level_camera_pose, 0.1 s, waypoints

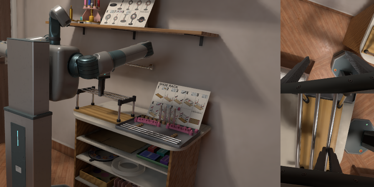R -248 435 1796, 0 100 0, -55 0 -84, 12. L -704 342 2000, 0 100 0, 99 0 -13, 128. Base. Camera 602, 2 22 98, 100 -8 0
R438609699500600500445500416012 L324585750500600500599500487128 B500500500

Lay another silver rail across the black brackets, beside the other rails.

R438609699500600500445500416028
